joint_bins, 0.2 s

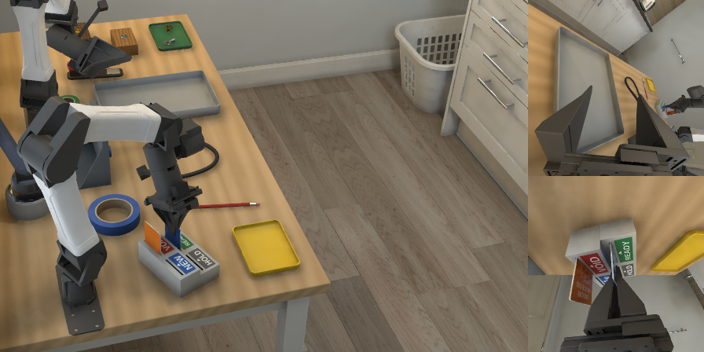R joints 27 -12 125 68 117 95, 265 -239 74, 18 -42 -89, 92 38 0, 1. L joints -65 0 142 71 22 94, 290 379 129, 75 -58 -32, -31 -73 60, 75. Camera -40 -1562 1283, 28 74 -62, 95 -31 5

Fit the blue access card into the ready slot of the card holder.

128 129 129 128 128 128 50 128 128 128 128 128 128 255
